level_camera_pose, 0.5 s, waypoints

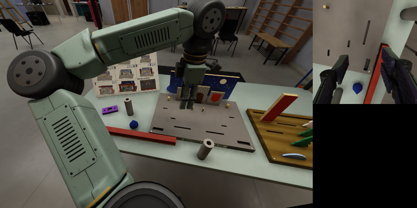R 104 292 334, -1 100 1, 4 1 -100, 51. Base. Camera 468, 0 69 73, 100 0 0
R526573334499600501504501400051 B500500500

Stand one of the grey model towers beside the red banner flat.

R546587302500600500532500405051
